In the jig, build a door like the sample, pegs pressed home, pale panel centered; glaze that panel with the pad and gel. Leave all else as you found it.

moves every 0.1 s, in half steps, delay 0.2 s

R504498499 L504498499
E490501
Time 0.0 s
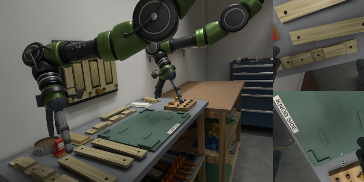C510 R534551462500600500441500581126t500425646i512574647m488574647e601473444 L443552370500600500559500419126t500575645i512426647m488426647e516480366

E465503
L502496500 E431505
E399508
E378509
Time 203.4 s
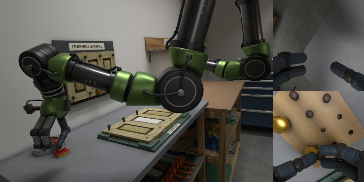C510 R546565511499600503537503407003t500490629i512510629m488510630e618523442 L441556362497593462508538592036t500527629i512474630m488474631e524520359

R367498451497500499500
R376498453
R397502460
R425504470
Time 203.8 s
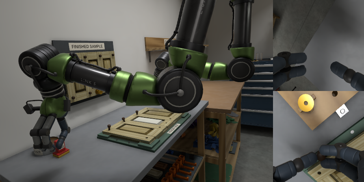C510 R525565504500600502537502407003t500490629i512510629m488510630e608523449 L441556362497593462508538592036t500527629i512474630m488474631e524520359

R460504483
R484502494
R499500498
hold
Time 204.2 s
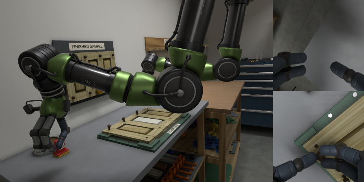C510 R510565498500600501537501407003t500490629i512510629m488510630e597522453 L441556362497593462508538592036t500527629i512474630m488474631e524520359

hold
R500506507
R500514514
R500520514
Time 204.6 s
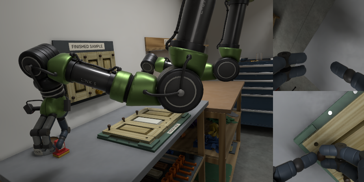C510 R509565498500600501537501407003t500490629i512510629m488510630e596522453 L441556362497593462508538592036t500527629i512474630m488474631e524520358

R501520509
R501516504
R501512502
R503510501
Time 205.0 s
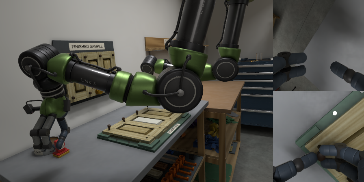C510 R509569500500600501537501407003t500490629i512510629m488510630e596522453 L441556362497593462508538592036t500527629i512474630m488474631e524520358

R503508501
R503508501
R503506501
hold
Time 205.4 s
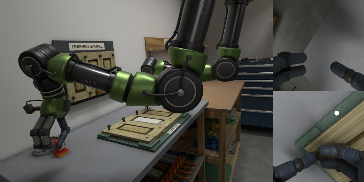C510 R509571500500600501537501407003t500490629i512510629m488510630e596522453 L441556362497593462508538592036t500527629i512474630m488474631e524520358

hold
R502500499
hold
hold
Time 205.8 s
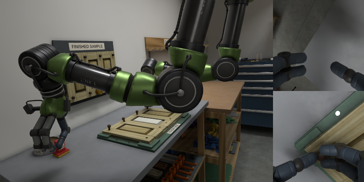C510 R509571500500600501537501407003t500490629i512510629m488510630e596522453 L441556362497593462508538592036t500527629i512474630m488474631e524520358

hold
Rt500502499i500499500m500498499
Rt500501500m500499500
Rt500499500i500501500m500501500
Rt500498500i500502500m500502500
Rt500496500i500504500m500504500
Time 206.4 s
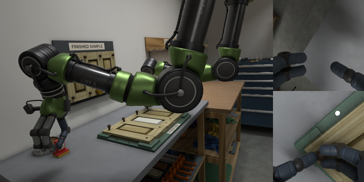C510 R509571500500600501537501407003t500489629i512510630m488510630e596522453 L441556362497593462508538592036t500527629i512474630m488474631e524520358

Rt500496500i500505500m500504500
Rm500504501
Rt500498500m500503500
R503496501i500501501
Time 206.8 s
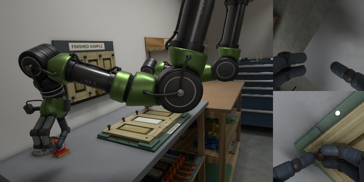C510 R509571500500600501537501407010t500486629i512513629m488513630e596522453 L441556362497593462508538592036t500527629i512474630m488474631e524520358

R503476501t500499500i500501501m500501500
R509456503500502500500
R540444514501508502500t500499501
R580452531503518501500m500501501
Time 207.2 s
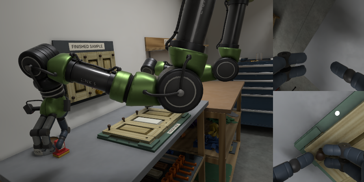C510 R509571500500600501537501407014t500484629i512515630m488515630e596522453 L441556362497593462508538592036t500527629i512474630m488474631e524520358

R621474545503526501500
R642496555503532501500
R653510558503534501500
R654516559506534501500
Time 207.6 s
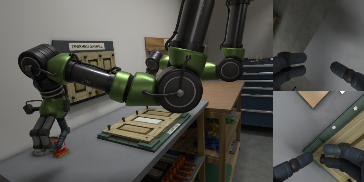C510 R519562505499600502529502404015t500483630i512515630m488516631e603523451 L441556362497593462508538592036t500527629i512474630m488474631e524520358

R654518559507534500500
R650522557506532498500
R623538546504528499500
R590554534504520499500
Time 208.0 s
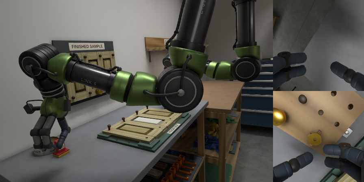C510 R549565516499600505506505400016t500483630i512515630m488516631e618523441 L441556362497593462508538592036t500527629i512474630m488474631e524520359

R551558519
R523548509
R507530503502502499500
hold
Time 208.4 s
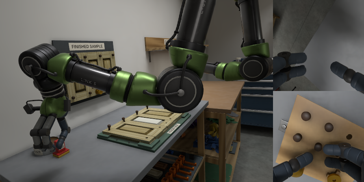C510 R564574522500600507495506400016t500483630i512515630m488516631e620522436 L441556362497593462508538592036t500527629i512474630m488474631e524520359

hold
R502504499
Ri500501501
Rt500504500i500497501m500496501
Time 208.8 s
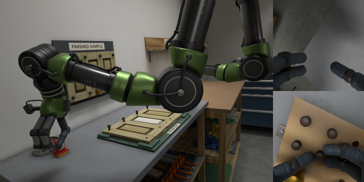C510 R564576522500600507494507400015t500483630i512515630m488516630e620522436 L441556362497593462508538592036t500527629i512474630m488474631e524520359

Rt500505500i500496501
R501504497t500505500i500495500m500495500
Rt500505500i500495500m500495500
Rt500505500i500495500m500495500
Rt500501500i500500501m500500501
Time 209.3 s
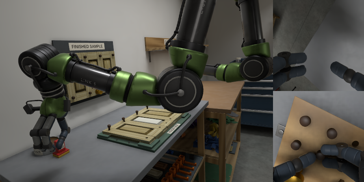C510 R564576522500600507494507400007t500488629i512511630m488512630e620522436 L441556362497593462508538592036t500527629i512474630m488474631e524520359

Rt500502499i500499499m500499499
Rt500503497i500498498m500498498
R502504499t500504497
Ri500497499m500497499
hold
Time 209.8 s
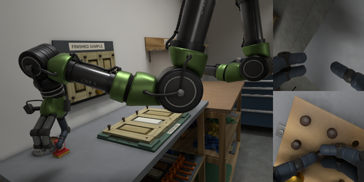C510 R564576522500600507494507400004t500489629i512510630m488510630e620522436 L441556362497593462508538592036t500527629i512474630m488474631e524520359

hold
R502500499
hold
hold
hold
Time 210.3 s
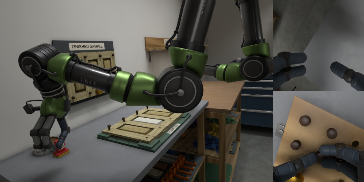C510 R564576522500600507494507400003t500489628i512510630m488510630e620522436 L441556362497593462508538592036t500527629i512474630m488474631e524520359

R501500502
hold
R501498502
hold
hold
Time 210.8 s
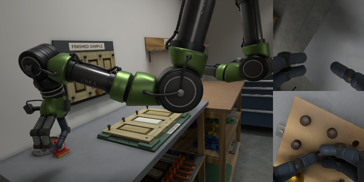C510 R564576522500600507494507400003t500489628i512510630m488510630e620522436 L441556362497593462508538592036t500527629i512474630m488474631e524520359

hold
R502498499
R502496499
R502494499
R502490499
R502486499
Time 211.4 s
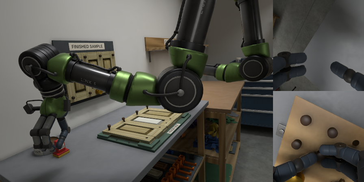C510 R564576522500600507494507400003t500489628i512510630m488510630e620522436 L441556362497593462508538592036t500527629i512474630m488474631e524520359

R502486499
R503488501
hold
hold
